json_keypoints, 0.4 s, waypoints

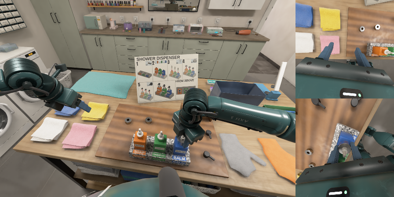R 384 -86 135, 1 -1 -100, -84 -54 0, 35. L 407 324 238, 40 -7 -91, -17 -98 0, 68. Base. Camera 113 12 580, 74 11 -66, 14 -99 0
{"right": {"points": [382.7, -84.5, 254.9, 407.3, -71.1, 134.9, 360.8, -101.1, 134.8]}, "left": {"points": [358.7, 333.1, 347.8, 399.3, 281.2, 238.4, 414.5, 367.6, 238.2]}, "base": [0.0, 0.0, 0.000]}

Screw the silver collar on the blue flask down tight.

{"right": {"points": [382.7, -84.5, 254.9, 415.7, -65.7, 135.0, 352.5, -106.6, 134.8]}, "left": {"points": [368.3, 321.5, 340.9, 406.2, 275.0, 230.6, 422.1, 347.0, 230.3]}}
